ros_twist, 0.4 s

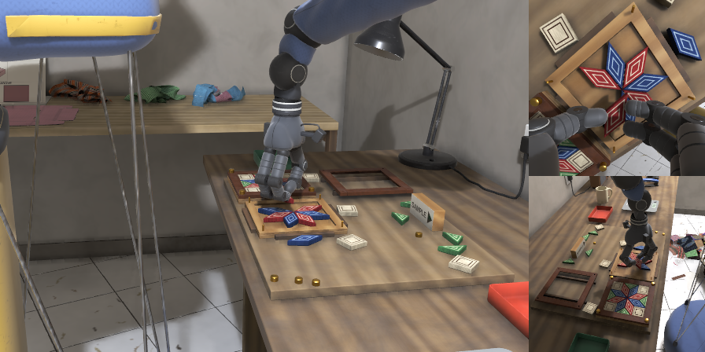R 465 91 64, 0 -1 -100, -77 -64 1, 21, tips 0 -24 159, 15 19 160, -15 19 160. Camera 3 -1044 497, 33 89 -30, 94 -34 3

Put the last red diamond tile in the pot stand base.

twist: {linear: {x: 0.001, y: 0.016, z: -0.016}, angular: {x: -0.01, y: 0.02, z: -0.18}}
gripper: {position: 0.006}
thumb: {thumb_x: 0.000, thumb_y: 0.000, thumb_z: 0.000}
index: {index_x: 0.000, index_y: 0.000, index_z: 0.000}
middle: {middle_x: 0.000, middle_y: 0.000, middle_z: 0.000}
